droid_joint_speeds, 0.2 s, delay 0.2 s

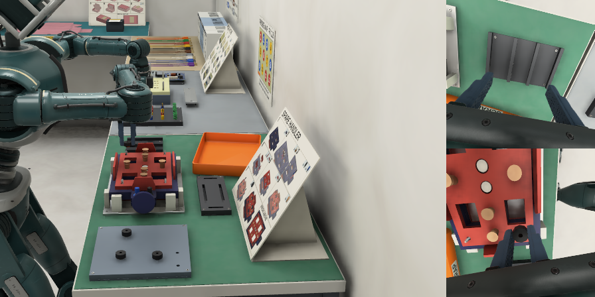R joints 87 -8 -89 94 88 -92 3, 314 127 112, 0 -1 -100, -99 -15 0, 22. L joints 83 87 -79 121 91 -93 33, 349 386 138, 1 0 -100, 2 100 0, 86. Torso joints 428. Base. Camera 427 -1732 763, 9 94 -34, 100 -9 2

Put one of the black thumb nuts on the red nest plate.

[-0.04, -0.08, -0.04, -0.11, -0.02, 0.02, -0.04, 1.00, 0.00, 0.01, 0.00, 0.00, 0.00, 0.01, -0.01, 0.22, 0.000, 0.000, 0.000, 0.00]
